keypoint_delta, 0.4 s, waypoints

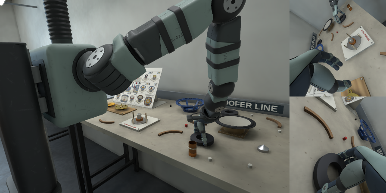R 203 333 614, 0 100 0, -3 0 100, 81, tips 13 -11 103, 17 87 105, 3 86 106, -11 84 102. L -199 181 986, 0 100 1, -92 0 39, 35, tips 12 -16 105, 20 -63 106, 6 -63 106, -9 -34 55. Base. Camera 351, -2 23 97, 100 7 0

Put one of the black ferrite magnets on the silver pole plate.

R460465536500500511501500489t501538503i499482504m500489501r500495501 L499500500496499502504499498t500500500i500500500m500499500r500500500 B500500500
